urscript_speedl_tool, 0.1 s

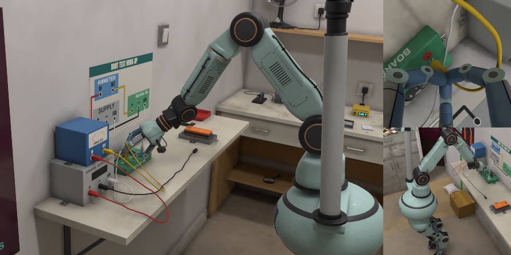R -185 565 1340, -75 65 -8, -65 -76 -8, 1, tips 0 -9 131, 9 2 134, -8 2 134. Base. Camera 644, 2 33 95, 100 -7 0

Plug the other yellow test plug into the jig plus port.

speedl(in_tool([-0.002, -0.014, 0.018, -0.03, 0.02, 0.01]), a=5)
rq_move(255)
set_thumb([0.000, 0.000, 0.000])
set_index([0.000, 0.000, 0.000])
set_middle([0.000, 0.000, 0.000])
set_base([0.000, 0.000, 0.00])
